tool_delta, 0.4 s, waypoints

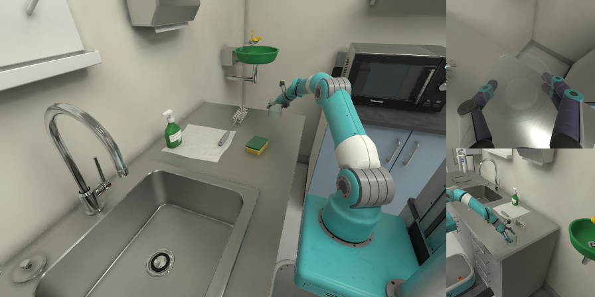R 272 458 1059, -21 67 71, 96 0 29, 67, tips 0 -43 122, 10 38 123, -10 38 123. Camera 1429, -1 57 82, 100 2 0

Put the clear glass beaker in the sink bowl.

R500500500501501499482t500525497i500481498m500481498
